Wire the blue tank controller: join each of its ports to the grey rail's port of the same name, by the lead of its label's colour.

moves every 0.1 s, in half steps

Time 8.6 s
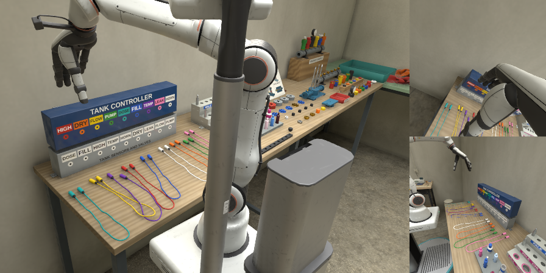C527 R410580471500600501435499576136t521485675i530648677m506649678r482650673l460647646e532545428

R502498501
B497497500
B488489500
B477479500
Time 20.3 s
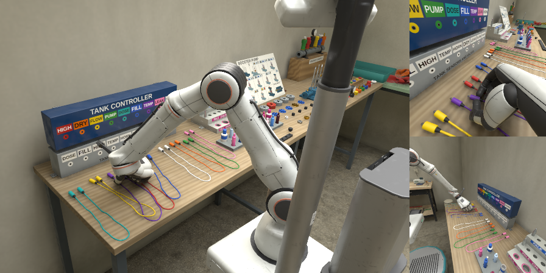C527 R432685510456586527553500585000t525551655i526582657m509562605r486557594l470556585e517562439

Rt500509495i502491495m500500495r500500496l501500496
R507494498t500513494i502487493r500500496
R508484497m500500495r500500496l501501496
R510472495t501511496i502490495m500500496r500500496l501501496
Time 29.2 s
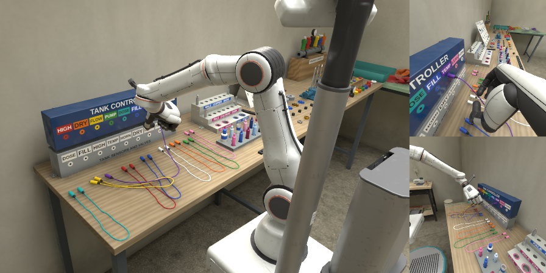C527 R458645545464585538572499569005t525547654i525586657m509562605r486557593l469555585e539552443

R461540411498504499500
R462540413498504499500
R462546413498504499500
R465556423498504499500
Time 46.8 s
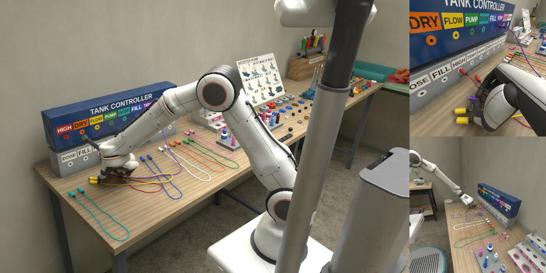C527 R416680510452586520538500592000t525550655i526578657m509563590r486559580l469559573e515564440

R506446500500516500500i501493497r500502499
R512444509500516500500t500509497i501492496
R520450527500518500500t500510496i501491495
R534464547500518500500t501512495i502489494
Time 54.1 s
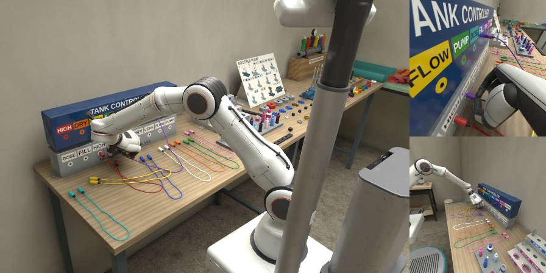C527 R419675541462586535569500573000t524555655i526577658m509565587r486562578l468560571e506575452

Rt501505498i501494497r500500501l501499501
Rt501504498i501495497m500499502
Rm500499502r500499502l501499502
Rt500501498i500498498m500500503r500498503l501499502
Rt500497499i500504499m500498510r500498505l501497507
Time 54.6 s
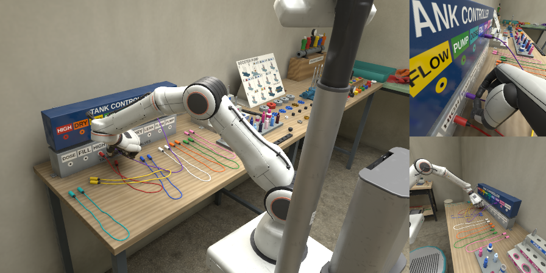C527 R419675541462586535568500573000t525554655i526579657m509563591r486560581l469558574e507575452

Rt500493500i499507499m500498512r500496507l502496508
Ri499507499m500499507r500498510l501498509
Rt500496500i499504500m500500503
Rm500500503r500501505l500500503
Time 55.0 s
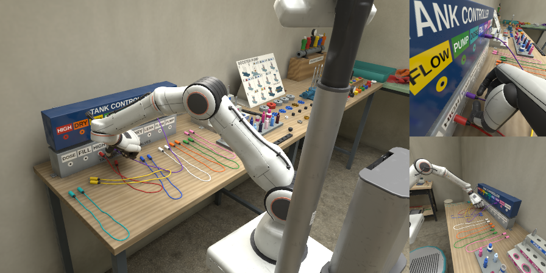C527 R419675541462586535568500573005t525548655i525586656m509561601r486557592l470555584e507575452

Rr500500502
Rm500500503l500500501
Rm500501503
R504496500
R511486493
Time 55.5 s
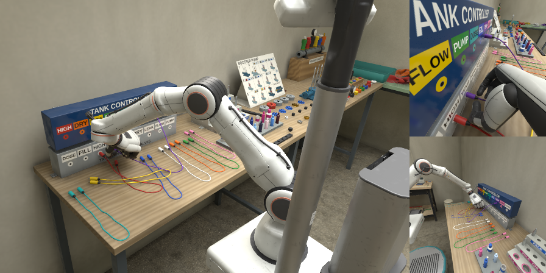C527 R419675541462586535568500573005t524547654i525586657m509562605r486557593l469555585e507575452

R520474486
R534466477
R547464471
R564462466
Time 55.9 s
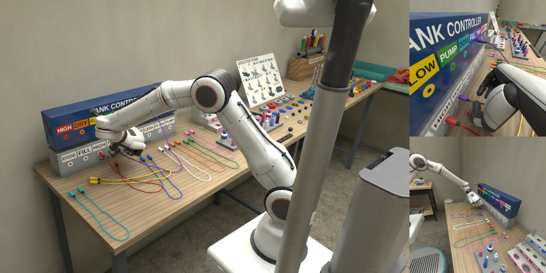C527 R426669536462586535568500573005t524547654i525586657m509562605r486557593l469555585e513568449

R576462462
R587462467500502500500
R595464476500504500500
R601468493499506497500
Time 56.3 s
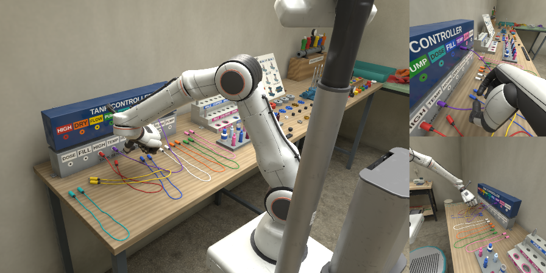C527 R443661529461585536569500573005t525547654i525586657m509562605r486557593l469555585e528556442

R603474509
R604478524499504497500
R603480532498506499500
R601484538500506500500
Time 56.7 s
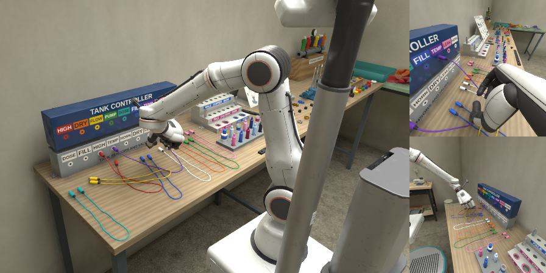C527 R466656533463586536571500571005t525547654i525586657m509562605r486557593l469555585e543549438

R599490544501506498500
R588500555501506498500
R580510566500506500500
R569522577501506498500
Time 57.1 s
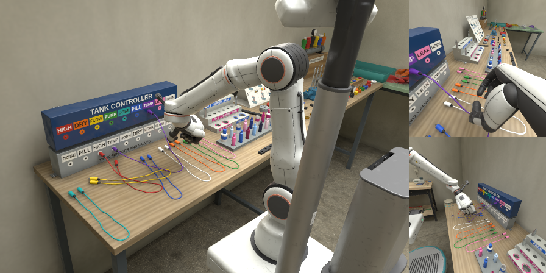C527 R485656545464586537573501569005t525547654i525586657m509562605r486557593l469555585e551547438

R559530582501506498500
R535542584501506498500
R511550579503506499500
R476558559503506499500
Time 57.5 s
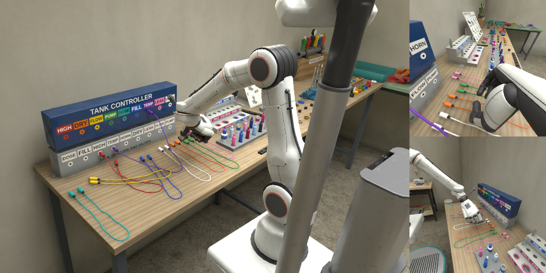C527 R493665563466586538575501566005t525547654i525586657m509562605r486557593l469555585e546551450

R446558535502506501500
R434550509502506501500
R437536491
R449522483
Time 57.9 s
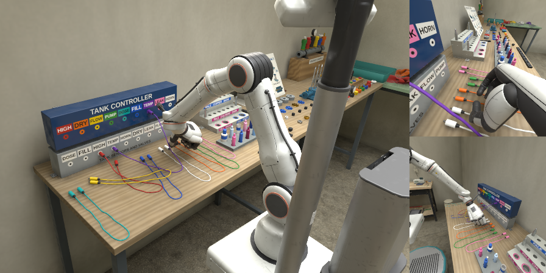C527 R481676567467586539577501564005t525547654i525586657m509562605r486557593l469555585e534559459

R464512482
R481504488502500501500
hold
hold
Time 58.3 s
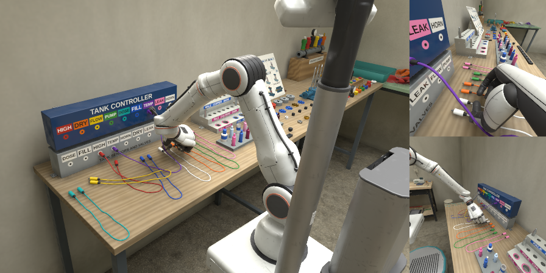C527 R476678565467586540577500563005t525547654i525586657m509562605r486557593l469555585e531560459

hold
R495508509500504500500t500499500i500501500
R485518516500506500500
R485524518500508500500
